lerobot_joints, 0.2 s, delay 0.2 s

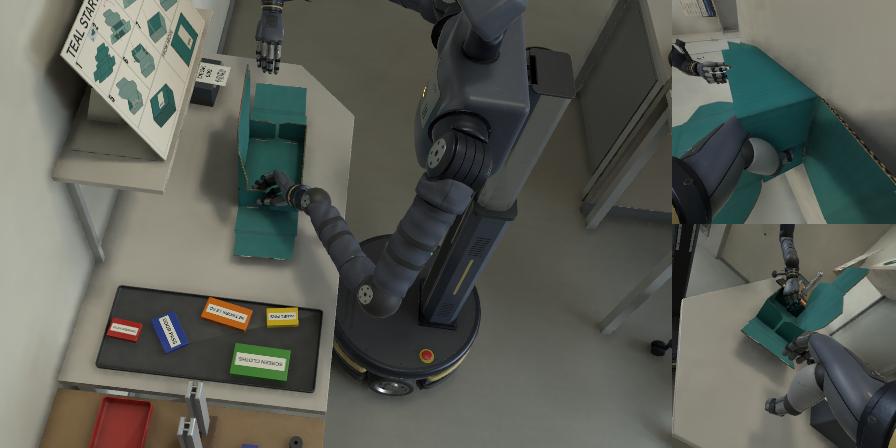R joints 63 48 -89 38 142 -87 -121, 516 -391 91, -2 24 -97, -11 96 24, 73, tips 15 3 124, 21 90 125, 4 91 125, -12 92 122, -27 93 108. L joints 20 36 -65 104 1 -31 -33, 485 58 35, 81 8 -59, 1 99 14, 0, tips 16 -39 123, 21 -52 126, 4 -49 123, -12 -46 121, -27 -47 109. Torso joints 774. Base. Camera 329 1092 1531, -3 -55 -83, -99 -10 10
{"right_j1.pos": 62.8, "right_j2.pos": 48.5, "right_j3.pos": -88.6, "right_j4.pos": 37.6, "right_j5.pos": 142.2, "right_j6.pos": -86.9, "right_j7.pos": -121.3, "right_grip.pos": 76, "right_thumb_x.pos": 14.6, "right_thumb_y.pos": 2.5, "right_thumb_z.pos": 124.2, "right_index_x.pos": 20.9, "right_index_y.pos": 90.5, "right_index_z.pos": 125.0, "right_middle_x.pos": 4.1, "right_middle_y.pos": 90.8, "right_middle_z.pos": 125.2, "right_ring_x.pos": -12.0, "right_ring_y.pos": 91.7, "right_ring_z.pos": 121.7, "right_little_x.pos": -27.3, "right_little_y.pos": 92.9, "right_little_z.pos": 107.9, "left_j1.pos": 20.4, "left_j2.pos": 35.6, "left_j3.pos": -64.5, "left_j4.pos": 104.4, "left_j5.pos": 0.7, "left_j6.pos": -31.5, "left_j7.pos": -32.9, "left_grip.pos": 0, "left_thumb_x.pos": 16.4, "left_thumb_y.pos": -39.3, "left_thumb_z.pos": 123.5, "left_index_x.pos": 21.0, "left_index_y.pos": -52.0, "left_index_z.pos": 125.8, "left_middle_x.pos": 3.9, "left_middle_y.pos": -49.2, "left_middle_z.pos": 123.5, "left_ring_x.pos": -12.1, "left_ring_y.pos": -45.6, "left_ring_z.pos": 120.6, "left_little_x.pos": -27.0, "left_little_y.pos": -47.2, "left_little_z.pos": 109.1, "t1.pos": 774.2, "forward.pos": 0.0, "left.pos": 0.0, "turn_left.pos": 0.0}

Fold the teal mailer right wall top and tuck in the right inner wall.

{"right_j1.pos": 52.6, "right_j2.pos": 42.4, "right_j3.pos": -77.4, "right_j4.pos": 26.4, "right_j5.pos": 140.6, "right_j6.pos": -90.6, "right_j7.pos": -127.3, "right_grip.pos": 77, "right_thumb_x.pos": 14.2, "right_thumb_y.pos": 2.5, "right_thumb_z.pos": 124.9, "right_index_x.pos": 20.9, "right_index_y.pos": 90.3, "right_index_z.pos": 125.0, "right_middle_x.pos": 3.4, "right_middle_y.pos": 90.7, "right_middle_z.pos": 125.2, "right_ring_x.pos": -12.1, "right_ring_y.pos": 92.2, "right_ring_z.pos": 121.3, "right_little_x.pos": -28.1, "right_little_y.pos": 93.0, "right_little_z.pos": 107.9, "left_j1.pos": 19.9, "left_j2.pos": 35.5, "left_j3.pos": -64.2, "left_j4.pos": 103.3, "left_j5.pos": -0.4, "left_j6.pos": -30.2, "left_j7.pos": -32.9, "left_grip.pos": 0, "left_thumb_x.pos": 16.4, "left_thumb_y.pos": -72.4, "left_thumb_z.pos": 106.4, "left_index_x.pos": 18.5, "left_index_y.pos": -26.7, "left_index_z.pos": 112.6, "left_middle_x.pos": 4.9, "left_middle_y.pos": -43.2, "left_middle_z.pos": 120.5, "left_ring_x.pos": -11.1, "left_ring_y.pos": -42.6, "left_ring_z.pos": 119.6, "left_little_x.pos": -26.9, "left_little_y.pos": -47.2, "left_little_z.pos": 109.1, "t1.pos": 773.3, "forward.pos": -0.1, "left.pos": 0.0, "turn_left.pos": 0.0}
